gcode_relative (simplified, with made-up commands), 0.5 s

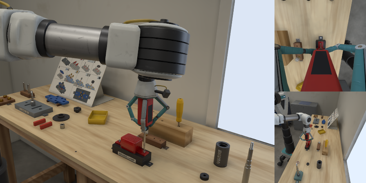R 488 -217 123, 0 0 -100, -96 29 -1, 26, tips 0 -18 165, 18 10 166, -17 10 166. Base. Camera -68 -851 567, 60 74 -32, 78 -62 2

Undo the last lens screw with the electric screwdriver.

G91 G1 X0.0 Y0.0 Z0.0 A0.0 B0.0 C0.0 S11.3
